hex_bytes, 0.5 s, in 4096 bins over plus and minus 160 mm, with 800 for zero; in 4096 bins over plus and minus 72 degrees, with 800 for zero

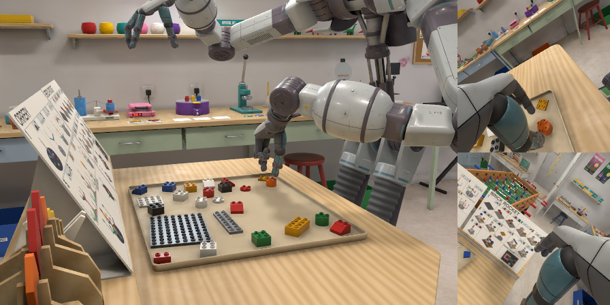R -247 -38 1479, 0 100 0, -90 0 -43, 119, tips 21 -14 152, 30 130 154, 6 130 155. L 118 329 1253, -1 100 -1, 47 0 -88, 24, tips 21 -27 153, 22 -89 154, 8 -54 93. Camera 390, 0 22 98, 100 1 0

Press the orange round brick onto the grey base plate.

8008008008008008000008008008008008008008008008008378228407FC80F803CA4800800800800800800800800800
